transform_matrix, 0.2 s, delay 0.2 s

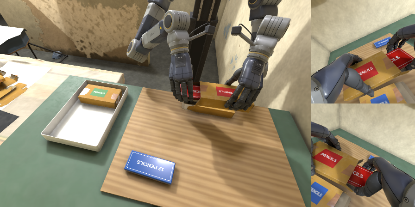R 486 -39 168, -2 31 -95, 100 6 0, 65, tips 15 7 124, 21 87 126, 4 87 125, -13 87 122, -27 84 109. L 484 95 175, 0 -29 -96, -100 0 0, 91, tips 16 9 124, 21 -96 126, 4 -97 126, -12 -96 122, -28 -103 103. Base. Camera 919 -87 547, -67 -12 -74, -20 98 3
right matrix: -0.058 0.998 -0.017 0.486 0.950 0.061 0.306 -0.039 0.306 0.002 -0.952 0.168; gripper: 0.065; thumb: 0.015 0.007 0.124; index: 0.021 0.087 0.126; middle: 0.004 0.087 0.125; ring: -0.013 0.087 0.122; little: -0.027 0.084 0.109
left matrix: -0.004 -1.000 0.001 0.484 -0.957 0.004 -0.290 0.095 0.290 -0.003 -0.957 0.175; gripper: 0.091; thumb: 0.016 0.009 0.124; index: 0.021 -0.096 0.126; middle: 0.004 -0.097 0.126; ring: -0.012 -0.096 0.122; little: -0.028 -0.103 0.103
base: 0.000 0.000 0.000

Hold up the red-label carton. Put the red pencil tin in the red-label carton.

right matrix: -0.059 0.998 -0.015 0.486 0.949 0.061 0.308 -0.036 0.309 0.004 -0.951 0.168; gripper: 0.072; thumb: 0.015 0.003 0.124; index: 0.021 0.091 0.126; middle: 0.004 0.091 0.125; ring: -0.013 0.092 0.122; little: -0.027 0.087 0.109
left matrix: -0.004 -1.000 0.001 0.484 -0.957 0.004 -0.289 0.096 0.289 -0.002 -0.957 0.175; gripper: 0.076; thumb: 0.015 -0.004 0.127; index: 0.021 -0.086 0.127; middle: 0.004 -0.095 0.126; ring: -0.012 -0.092 0.122
